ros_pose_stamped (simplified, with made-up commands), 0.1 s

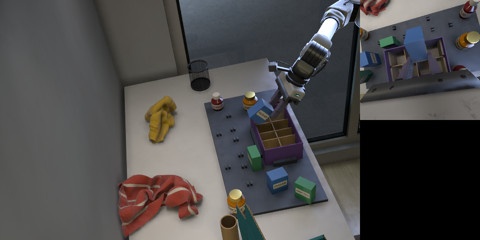R 687 -208 130, 54 -18 -82, -31 -95 0, 37. Base. Camera 1277 730 1094, -21 -73 -65, -90 41 -16
pose: {position: {x: 0.6875, y: -0.2079, z: 0.1304}, orientation: {x: 0.942, y: -0.150, z: 0.295, w: 0.049}}
gripper: {position: 0.0369}
base: {forward: 0.0000, left: 0.0000, turn_left: 0.000}

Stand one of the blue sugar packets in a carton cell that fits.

pose: {position: {x: 0.6887, y: -0.2072, z: 0.1382}, orientation: {x: 0.960, y: -0.151, z: 0.233, w: 0.042}}
gripper: {position: 0.0344}
base: {forward: 0.0002, left: 0.0000, turn_left: 0.000}
